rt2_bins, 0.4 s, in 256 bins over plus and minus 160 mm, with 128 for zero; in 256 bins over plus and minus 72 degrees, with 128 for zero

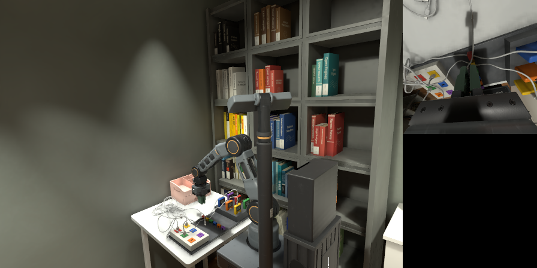R 465 20 129, -1 0 -100, -16 -99 0, 6. Base. Camera -495 832 762, 74 -65 -18, -67 -74 -6

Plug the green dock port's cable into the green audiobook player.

0 149 115 89 128 128 116 190 128 128 128
